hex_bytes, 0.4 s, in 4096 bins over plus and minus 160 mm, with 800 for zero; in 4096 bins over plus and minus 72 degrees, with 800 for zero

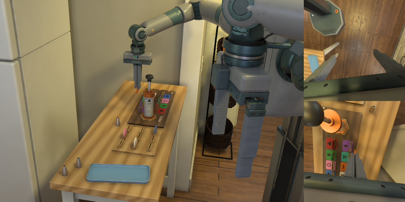R -52 620 1495, 0 100 -1, -98 1 19, 2. L 153 333 519, 0 100 0, 11 0 -99, 128. Base. Camera 1548, 1 42 91, 100 -3 0

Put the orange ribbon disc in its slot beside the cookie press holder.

42F758A01800800800FFF8027FC7FE800800800000800800800
